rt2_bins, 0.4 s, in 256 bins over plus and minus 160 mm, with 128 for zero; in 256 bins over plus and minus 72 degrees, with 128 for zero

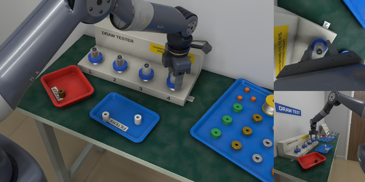R 642 -194 61, 1 0 -100, -69 -72 -1, 50. Base. Camera -19 -460 722, 60 37 -71, 53 -85 0

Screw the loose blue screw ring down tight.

0 128 129 128 129 128 37 153 128 128 128
